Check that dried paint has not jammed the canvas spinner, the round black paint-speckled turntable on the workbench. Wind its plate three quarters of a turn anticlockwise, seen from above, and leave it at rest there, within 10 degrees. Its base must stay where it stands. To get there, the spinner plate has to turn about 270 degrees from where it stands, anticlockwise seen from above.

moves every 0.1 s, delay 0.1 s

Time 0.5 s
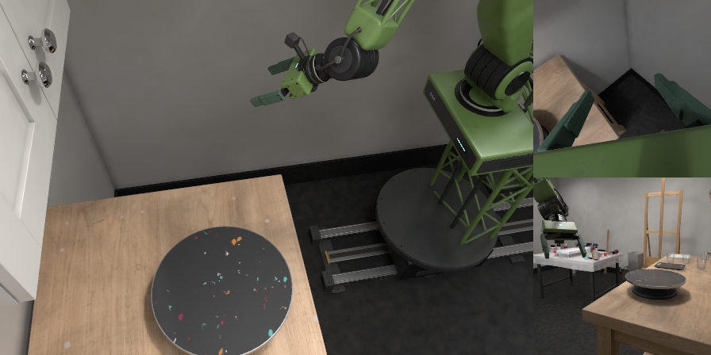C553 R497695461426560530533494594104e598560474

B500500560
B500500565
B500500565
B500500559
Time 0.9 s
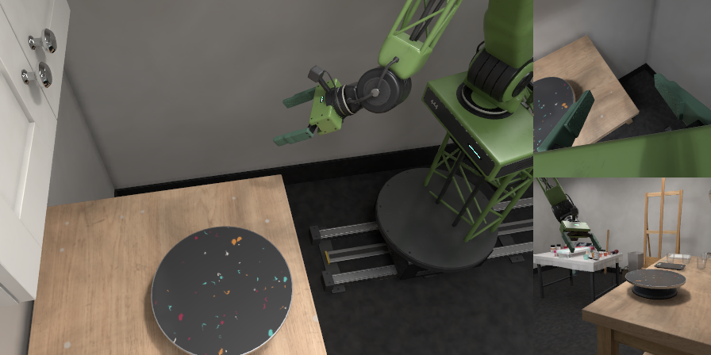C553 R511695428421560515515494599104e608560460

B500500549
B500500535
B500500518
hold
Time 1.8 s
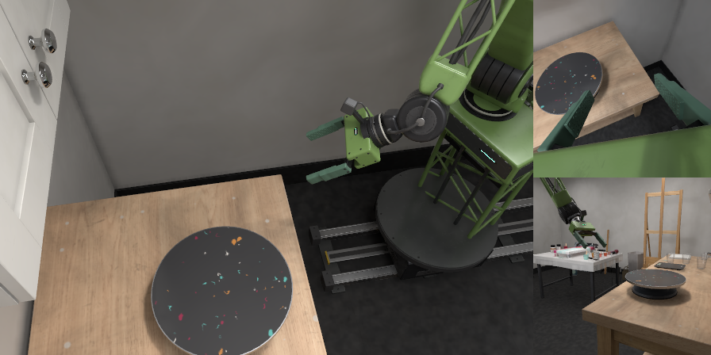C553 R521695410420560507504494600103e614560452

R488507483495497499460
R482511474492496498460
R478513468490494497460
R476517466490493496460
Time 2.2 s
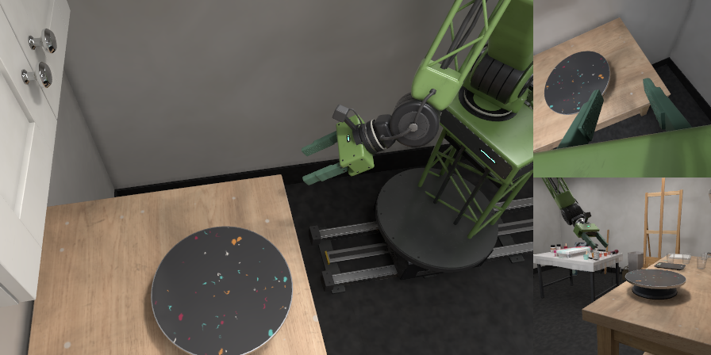C553 R516699401421562497499503600052e608563449

R475519464491493496460
R475522464491493495469
R477524466492493493500
R478526467493494493500
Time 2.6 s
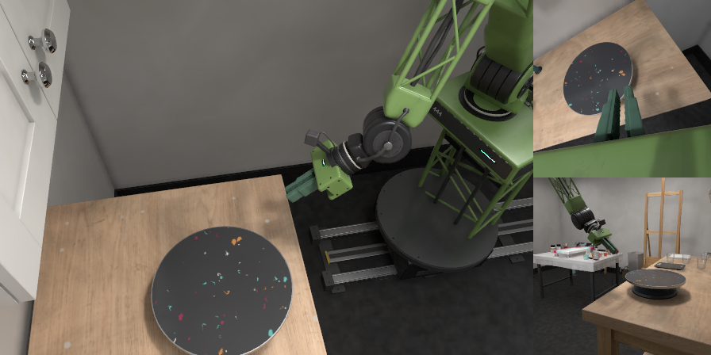C553 R505707386427566481490517598000e596571443

R479528468494494493500
R481528473495495493500
R484526478496496493500
R489521482498496494500
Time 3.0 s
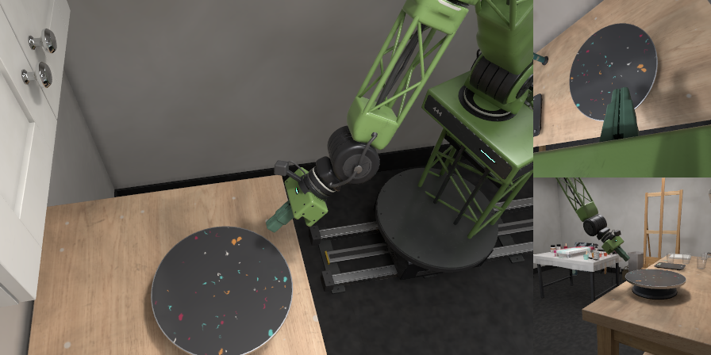C553 R496719374436571471485526595000e584580436

R492516488499497496500
R496509493499499498500
R497506495499499499500
hold
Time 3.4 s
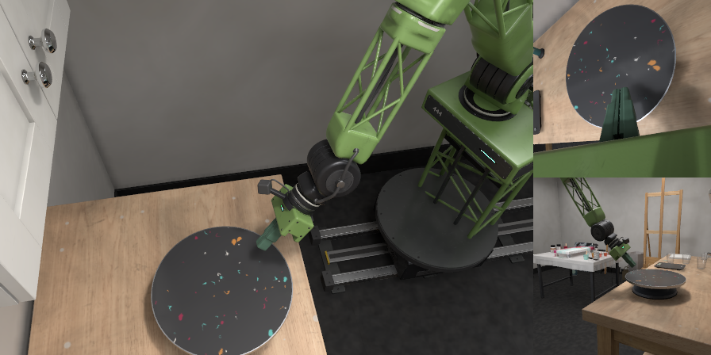C553 R493726369441574468483528595000e580584433

hold
hold
R499506498
R497512496501500500500
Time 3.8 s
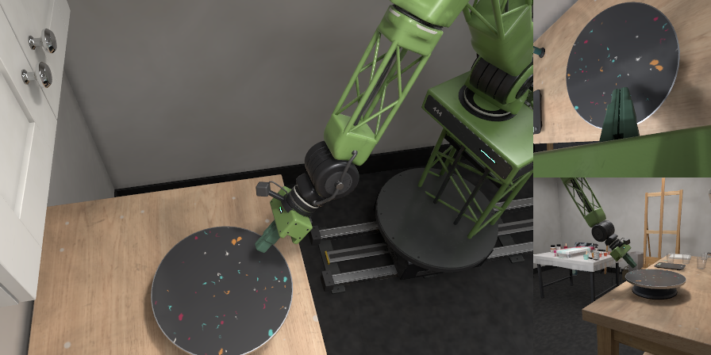C553 R493726368441574467483529594000e579585433

R496517494
R496518495501500501500
R497517496
R498514498501501501500
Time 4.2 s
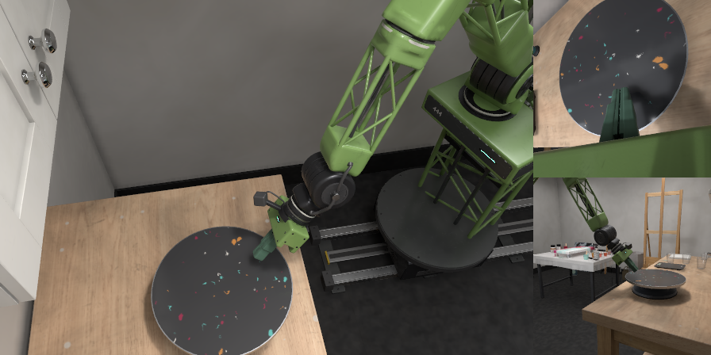C553 R491733366441574468483527595000e575590428

R499510499501501501500
R499508500
R496505505
R490505511500502500500
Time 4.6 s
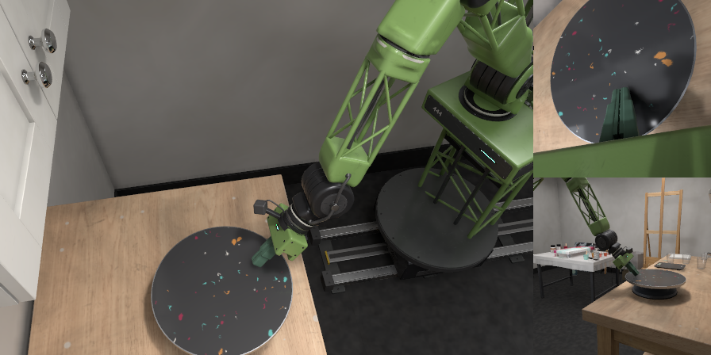C553 R491737366440574469483526595000e574592427

R481505516500503500500
R473505518500504499500
R464505517499504499500
R458504512498504500500
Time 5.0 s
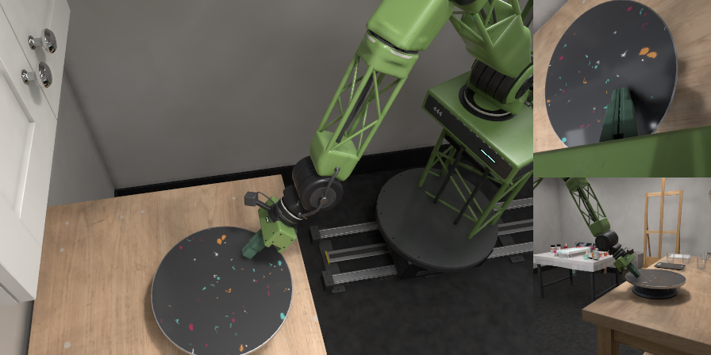C553 R482737373438573471487526596000e568594431

R455504504497504500500
R455504496497503500500
R456504487497501500500
R460504480497500500500
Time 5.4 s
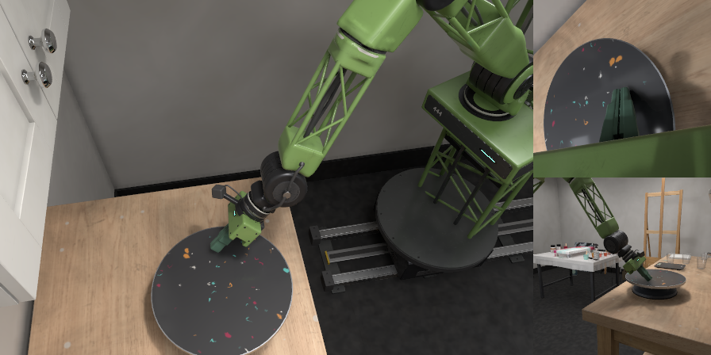C553 R463736373437572471491530595000e559600433

R465504472496499500500
R471504466496498500500
R478505460497497500500
R486504457497496500500
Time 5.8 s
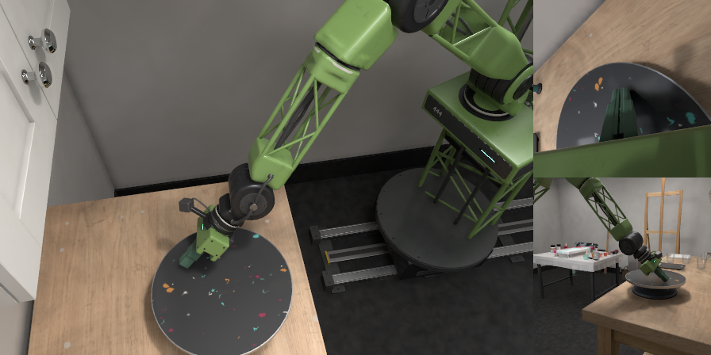C553 R450736363437570466489535593000e554607429

R495504455498496500500
R503504454498495500500
R513505455498495500500
R520505458499495500500
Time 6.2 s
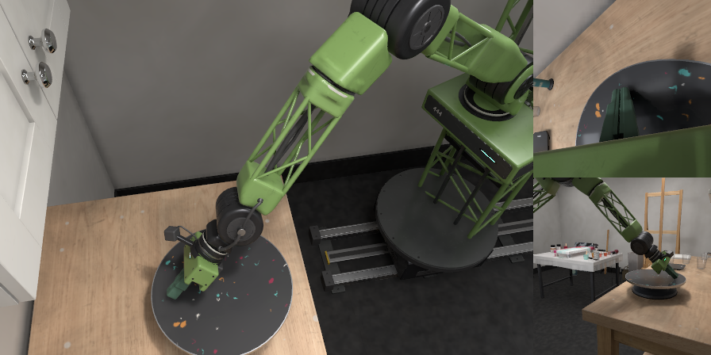C553 R448736341440569459482538591000e554615419

R528504463500495499500
R535504469501495499500
R540505478502496500500
R543505485502497500500
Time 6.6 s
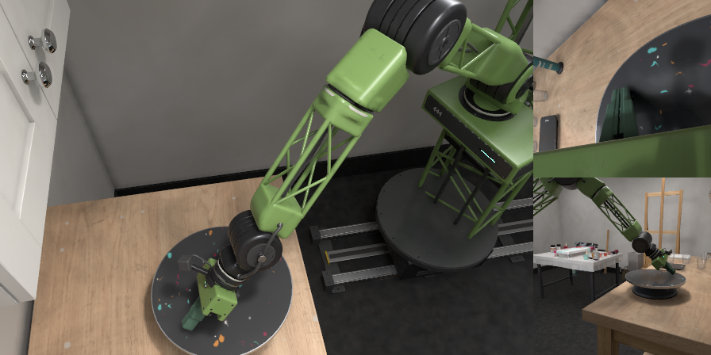C553 R461736327443569455476538589000e562613412

R545505494502498499500
R544505502503498500500
R538505509503498500500
R530505512503499499500
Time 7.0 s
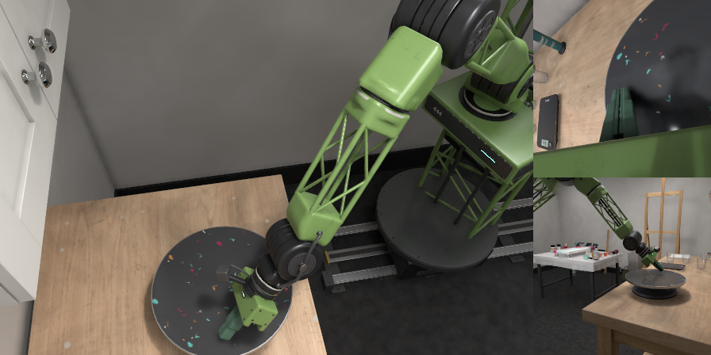C553 R480736326444570456472535590000e571606411

R521505511502500499500
R514505508
R507505504501500499500
hold
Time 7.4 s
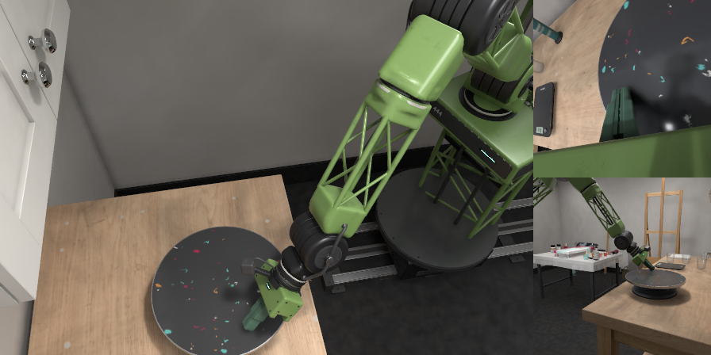C553 R488736330444571457472533590000e574603412

hold
R501495500
R501484500499500499500
R502470503498499498500
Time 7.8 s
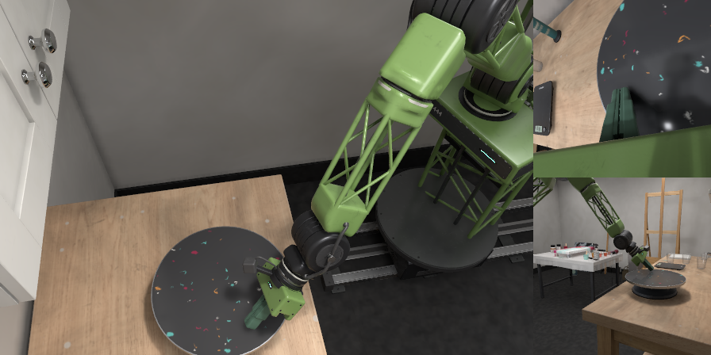C553 R489735330444571457472532590000e576601413

R505463508498499498540
R509460514498499498540
R513461519499500498540
R514465524499500498540
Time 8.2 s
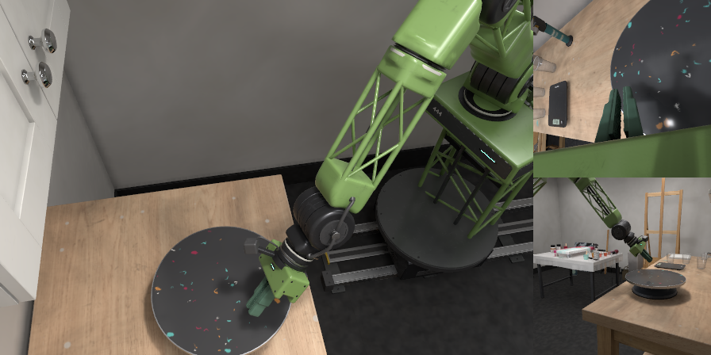C553 R492719335447571454472536589020e582589423

R515471525500500499540
R512480522500500499540
R509488516500501499540
R504496508501500499534
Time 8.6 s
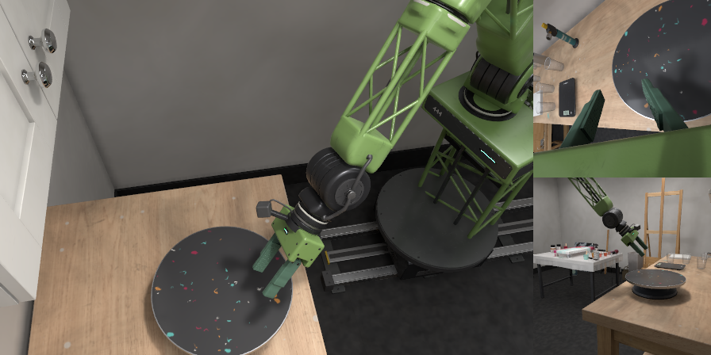C553 R497708344448572454473537589070e588581431

R502499502501500500500
R500501500
hold
hold
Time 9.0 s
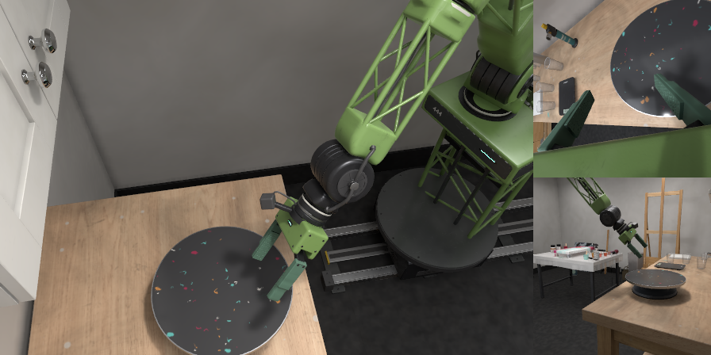C553 R498707346448573455473536589104e589579433

hold
hold
hold
hold
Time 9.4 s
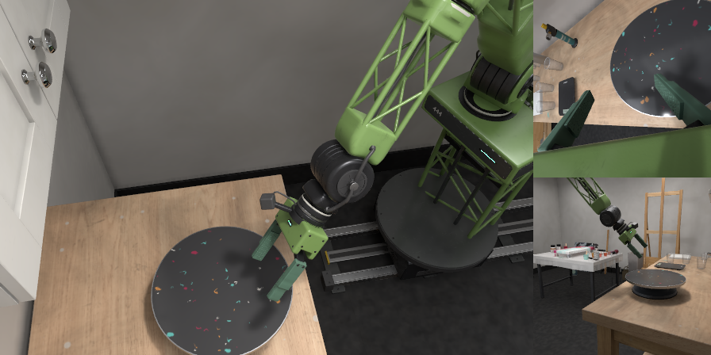C553 R498707346448573455473536589104e589579433

hold
hold
hold
hold
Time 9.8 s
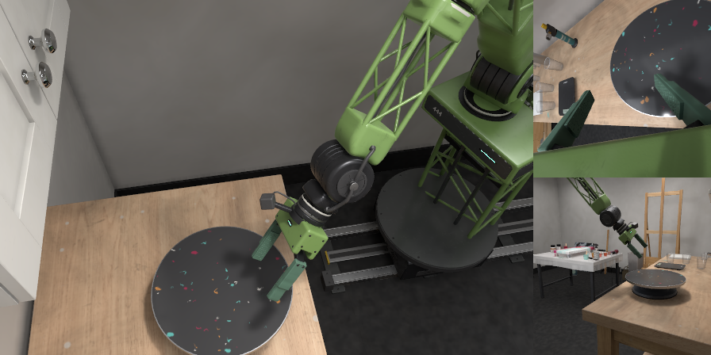C553 R498707346448573455473536589104e589579433

done
